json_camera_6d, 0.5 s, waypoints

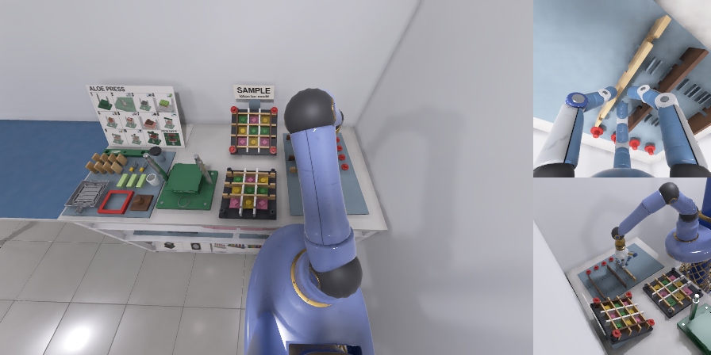R 228 -67 830, 0 54 84, -2 -84 54, 19, tips 0 -17 147, 15 9 147, -15 9 147. Base. Head 1 57. Camera 734, 0 -54 -84
{"arm": {"position": [0.228, -0.067, 0.830], "rotation": [-1.000, 0.015, -0.009, -0.017, -0.841, 0.540], "gripper": 0.019, "thumb": [0.000, -0.017, 0.147], "index": [0.015, 0.009, 0.147], "middle": [-0.015, 0.009, 0.147]}, "base": [0.000, 0.000, 0.000], "head": [0.024, 0.994]}

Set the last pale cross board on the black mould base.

{"arm": {"position": [0.229, -0.065, 0.834], "rotation": [-1.000, 0.017, -0.002, -0.016, -0.837, 0.546], "gripper": 0.020, "thumb": [0.000, -0.019, 0.147], "index": [0.016, 0.009, 0.147], "middle": [-0.015, 0.009, 0.147]}, "base": [0.000, 0.000, -0.001], "head": [0.024, 0.994]}
